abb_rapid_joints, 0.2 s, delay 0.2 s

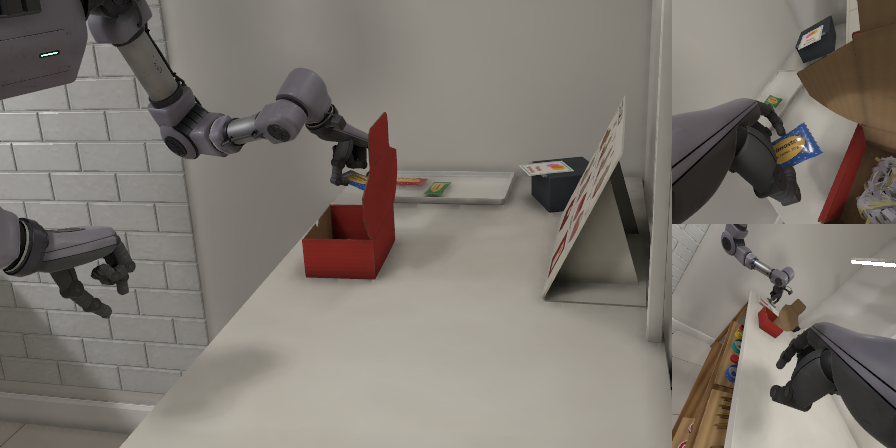R joints 17 24 107 84 -95 -64, 476 -198 160, 13 37 -92, -2 93 37, 13, tips 15 27 124, 22 66 125, 5 44 74, -11 40 66, -27 38 59. L joints -7 29 115 -8 -103 82, 371 490 96, 0 0 -100, -19 -98 0, 28, tips 15 -17 109, 24 -76 110, 5 -44 67, -12 -41 59, -27 -39 53. Torso joints 477. Base. Camera 1304 -820 588, -57 75 -34, 81 58 -8
T_ROB_R: MoveAbsJ [16.8,23.9,106.7,84.1,-95.3,-64.3], vmax, fine, tool0;
T_ROB_R: g_MoveTo 13.0;
T_ROB_R: Set_thumb [14.9,26.9,124.1];
T_ROB_R: Set_index [22.2,66.4,125.2];
T_ROB_R: Set_middle [5.0,43.5,73.9];
T_ROB_R: Set_ring [-11.3,40.0,65.8];
T_ROB_R: Set_little [-27.1,38.0,59.2];
T_ROB_L: MoveAbsJ [-6.7,28.9,115.2,-8.4,-102.8,81.7], vmax, fine, tool0;
T_ROB_L: g_MoveTo 27.8;
T_ROB_L: Set_thumb [15.4,-16.8,108.7];
T_ROB_L: Set_index [23.5,-75.6,109.6];
T_ROB_L: Set_middle [5.0,-43.6,67.0];
T_ROB_L: Set_ring [-11.5,-41.1,59.2];
T_ROB_L: Set_little [-27.3,-38.5,53.5];
Set_torso [477.0];
Set_base [0.0,0.0,0.0];

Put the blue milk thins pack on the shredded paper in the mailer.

T_ROB_R: MoveAbsJ [16.8,23.9,106.7,84.1,-95.2,-64.4], vmax, fine, tool0;
T_ROB_R: g_MoveTo 13.1;
T_ROB_R: Set_thumb [14.9,27.0,124.1];
T_ROB_R: Set_index [22.4,66.3,125.2];
T_ROB_R: Set_middle [5.0,43.5,74.0];
T_ROB_R: Set_ring [-11.5,40.4,66.0];
T_ROB_R: Set_little [-27.2,38.0,59.3];
T_ROB_L: MoveAbsJ [3.9,6.2,111.1,-30.7,-103.2,66.3], vmax, fine, tool0;
T_ROB_L: g_MoveTo 13.2;
T_ROB_L: Set_thumb [16.2,-21.3,107.8];
T_ROB_L: Set_index [23.5,-71.6,108.7];
T_ROB_L: Set_ring [-11.4,-41.2,59.2];
T_ROB_L: Set_little [-27.1,-38.6,53.4];
Set_base [0.0,0.1,0.0];
